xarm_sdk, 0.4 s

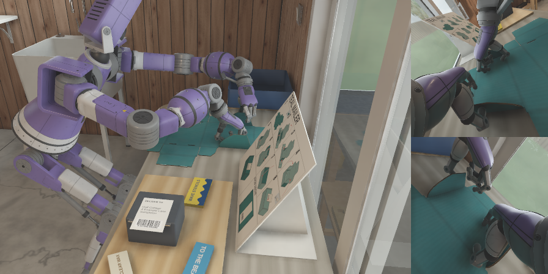R 617 -57 0, -9 -2 -100, 96 27 -9, 29, tips 16 16 107, 16 77 107, 6 44 74, -10 40 66. L 668 67 34, 1 -3 -100, -32 95 -3, 30, tips 16 -15 107, 16 -78 107, 6 -43 74, -10 -40 66. Base. Camera 650 -1244 646, -9 88 -47, 99 11 1
right.set_servo_cartesian([616.9, -57.2, 0.3, -174.7, -0.6, 105.8])
right.set_gripper_position(260)
right.move_thumb(16.3, 15.9, 106.9)
right.move_index(16.1, 77.0, 106.5)
right.move_middle(5.9, 43.6, 74.5)
right.move_ring(-10.2, 40.3, 66.2)
left.set_servo_cartesian([668.5, 66.7, 34.4, -178.1, 0.0, -161.3])
left.set_gripper_position(269)
left.move_thumb(15.9, -15.3, 107.4)
left.move_index(16.1, -77.9, 107.4)
left.move_middle(6.1, -43.4, 74.4)
left.move_ring(-10.1, -40.2, 66.0)
base.move(0.0, 0.0, 0.0)

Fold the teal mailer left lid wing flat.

right.set_servo_cartesian([612.8, -55.9, -17.0, -172.2, -0.2, 106.5])
right.set_gripper_position(307)
right.move_thumb(16.8, 16.2, 106.4)
right.move_index(14.1, 87.4, 112.5)
right.move_middle(5.9, 43.6, 74.6)
right.move_ring(-10.2, 40.3, 66.8)
left.set_servo_cartesian([676.9, 34.5, 20.4, -180.1, -0.1, -143.4])
left.set_gripper_position(258)
left.move_thumb(15.3, -16.4, 106.6)
left.move_index(16.1, -77.8, 107.4)
left.move_middle(6.1, -42.9, 74.2)
left.move_ring(-10.0, -40.2, 66.6)
base.move(0.0, -0.1, 0.0)
